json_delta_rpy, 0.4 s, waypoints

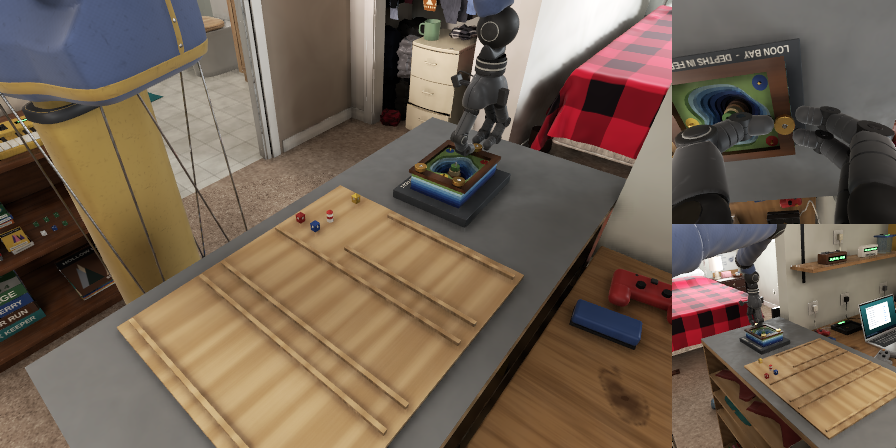R 855 197 937, 0 1 -100, 45 89 1, 24, tips 0 -24 158, 15 23 160, -15 22 160. Camera 953 -728 1438, -35 69 -63, 91 42 -4

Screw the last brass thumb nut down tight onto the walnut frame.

{"arm": {"position": {"x": 1.9, "y": 0.3, "z": 1.2}, "rotation": {"roll": -0.4, "pitch": -0.1, "yaw": 51.5}, "thumb": {"thumb_x": 0.0, "thumb_y": -0.2, "thumb_z": 0.7}, "index": {"index_x": 0.0, "index_y": 0.4, "index_z": -0.2}, "middle": {"middle_x": 0.0, "middle_y": -0.3, "middle_z": -0.1}}}
